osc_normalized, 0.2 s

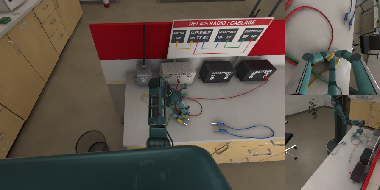R 277 424 23, 54 -47 -69, -30 -88 36, 18, tips 0 -17 153, 15 9 152, -14 8 153. Base. Head 86 52. Camera 35 75 653, 4 61 -79, 100 -7 0

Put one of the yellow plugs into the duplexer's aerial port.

[0.000, -0.002, -0.005, 0.000, 0.000, 0.000, 0.86, 0.000, 0.010, 0.000, -0.009, -0.007, -0.003, 0.009, -0.005, -0.003, 0.000, 0.000, 0.000, 0.000, 0.000]
